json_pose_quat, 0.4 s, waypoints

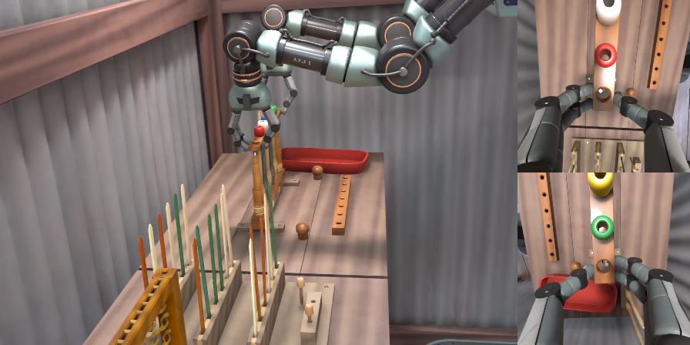R 607 -150 216, 1 22 -98, 100 1 1, 23, tips 0 -20 146, 12 21 147, -12 21 147. L 607 146 218, 1 -22 -98, -100 0 -1, 23, tips 0 20 145, 12 -20 147, -12 -21 146. Base. Camera 349 1373 613, 19 -92 -35, -98 -18 -7
{"right": {"position": [0.607, -0.150, 0.216], "rotation": [0.076, -0.700, -0.706, -0.080], "gripper": 0.023, "thumb": [0.000, -0.020, 0.146], "index": [0.012, 0.021, 0.147], "middle": [-0.012, 0.021, 0.147]}, "left": {"position": [0.607, 0.146, 0.218], "rotation": [0.076, 0.703, -0.702, 0.080], "gripper": 0.023, "thumb": [0.000, 0.020, 0.145], "index": [0.012, -0.020, 0.147], "middle": [-0.012, -0.021, 0.146]}, "base": [0.000, 0.000, 0.000]}

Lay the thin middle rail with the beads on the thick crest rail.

{"right": {"position": [0.566, -0.150, 0.220], "rotation": [0.077, -0.700, -0.706, -0.079], "gripper": 0.008, "thumb": [0.000, -0.007, 0.140], "index": [0.012, 0.010, 0.144], "middle": [-0.012, 0.010, 0.144]}, "left": {"position": [0.568, 0.146, 0.222], "rotation": [0.081, 0.700, -0.705, 0.078], "gripper": 0.008, "thumb": [0.000, 0.007, 0.141], "index": [0.012, -0.009, 0.143], "middle": [-0.012, -0.011, 0.144]}}
